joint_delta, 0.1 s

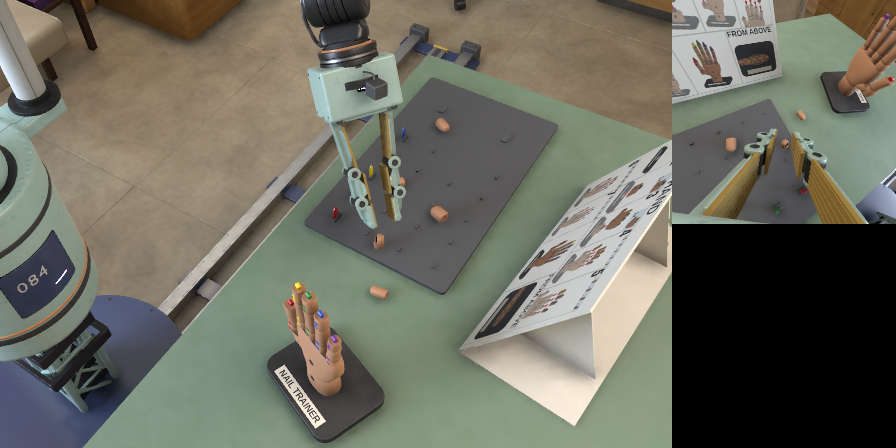R joints -48 40 123 111 -35 -32, 592 362 90, 42 -33 -85, -59 -81 2, 29. Torso joints 121. Base. Camera 972 -275 968, -37 51 -78, 84 55 -5

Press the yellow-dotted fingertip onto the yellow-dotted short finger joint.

R516502469617501457500 B500500500
